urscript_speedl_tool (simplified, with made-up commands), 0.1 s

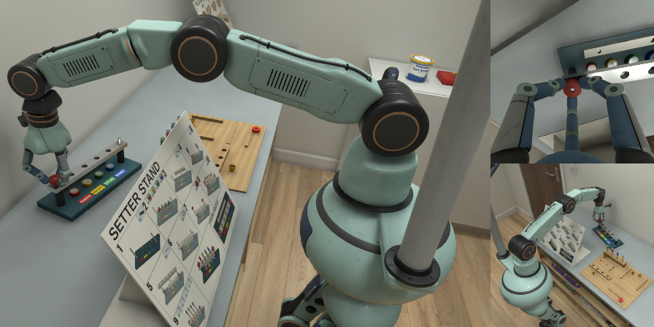R -387 589 754, -1 100 1, 92 0 40, 24, tips 0 -20 145, 17 10 146, -18 10 146. Base. Camera 688, 6 56 83, 99 -10 0

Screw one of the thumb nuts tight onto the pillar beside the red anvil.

speedl(in_tool([0.000, 0.000, 0.000, 0.03, 0.06, 1.01]), a=5)
rq_move(239)
set_thumb([0.000, 0.000, 0.000])
set_index([0.000, 0.000, 0.000])
set_middle([-0.012, -0.014, 0.008])
set_base([0.000, 0.000, 0.00])
